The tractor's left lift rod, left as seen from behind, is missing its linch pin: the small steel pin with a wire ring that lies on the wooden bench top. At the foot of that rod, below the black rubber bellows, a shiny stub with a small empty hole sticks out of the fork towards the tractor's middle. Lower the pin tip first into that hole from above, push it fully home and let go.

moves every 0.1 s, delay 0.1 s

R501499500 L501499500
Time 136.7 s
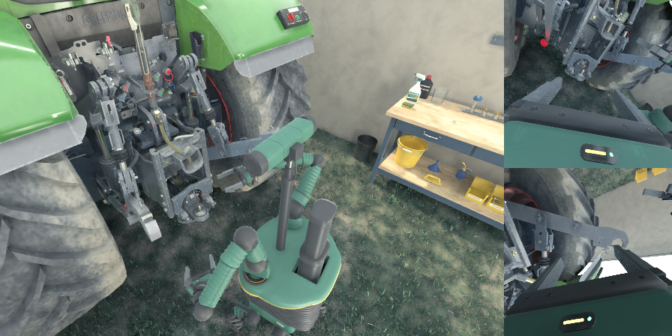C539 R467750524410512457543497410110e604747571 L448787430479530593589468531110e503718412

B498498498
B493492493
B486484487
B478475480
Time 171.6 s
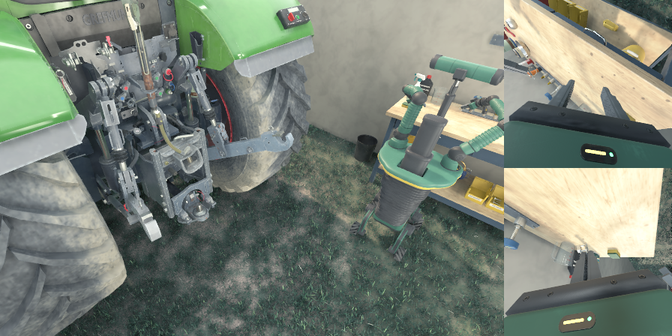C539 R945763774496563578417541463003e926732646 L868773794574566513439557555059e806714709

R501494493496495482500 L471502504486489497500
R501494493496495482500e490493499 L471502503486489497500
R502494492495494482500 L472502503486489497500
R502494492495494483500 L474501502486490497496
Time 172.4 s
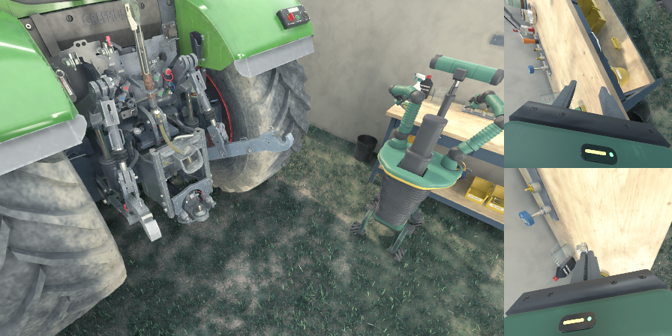C539 R947760768518570569454568443003e916725646 L846776797576564511435576506051e804713714

R502493492493494483500 L477501502486490497500
R502494492492494484500 L478501502485490497500
R502494492491493485500e494496503 L479501502485490497500
R502493492491493485500e494497503 L480501502486489498495
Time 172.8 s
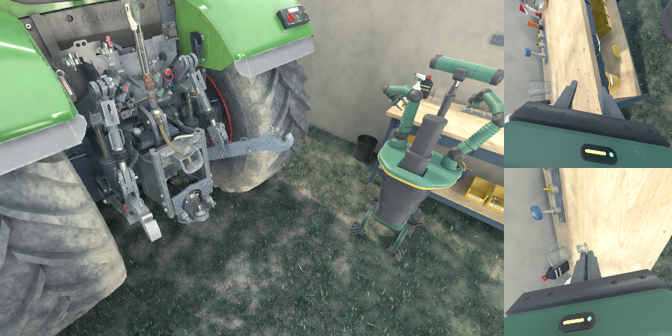C539 R948757765529572563476569432003e911722647 L837777798577563508439577480047e802713719

R502493491491494485500e492496503 L481501501486489498500
R502493491490494484500 L481500501486490498500
R501493492490493485500 L482500501485490498500
R501494492489493486500 L483500501485490498496
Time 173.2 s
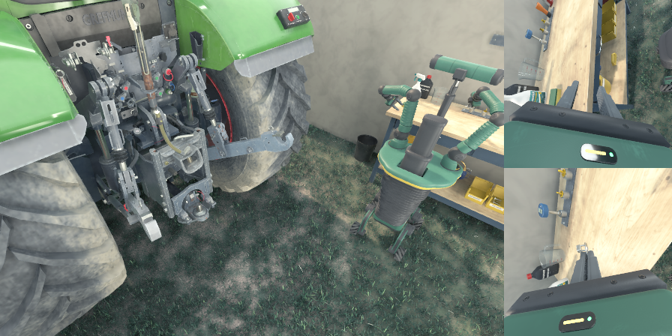C539 R949755762538573557496563423003e908721648 L830777799578563508446573458042e801714722

R502494491489493486500 L484500501486490498500
R502493491488493486500 L485500500486490497500
R502493491488494487500 L487500500486490498500
R502493491488494487500 L488500500485490498496
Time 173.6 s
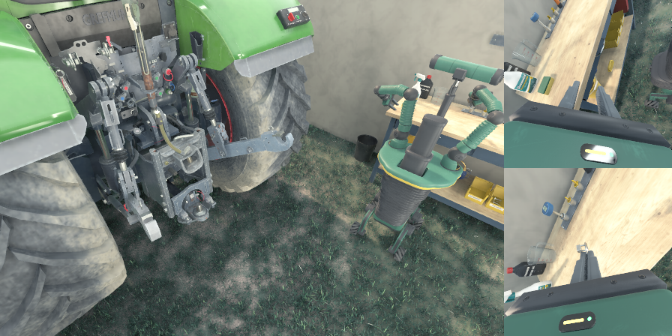C539 R950753759548573549518546413003e904719650 L822778799579561506457561433038e799714727

R502493491488493487500 L489500500485490498500
R501493491487493488500e496499505 L490499500485490498500
R501493490486494488500e496499507 L492499500486490498500
R502494490486494489500 L493499499486490498497
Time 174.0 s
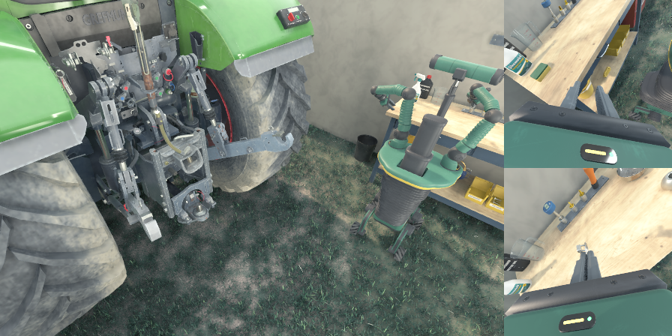C539 R951750755557572541534525409003e901718652 L818778800580560504470545416034e797715731

R502494492488495490500 L494499499487491499500
R501494493490496491500 L495499499489493499500
R501495494493497493500 L497499499493495499500
R501497495495498496500 L498498499496497499500
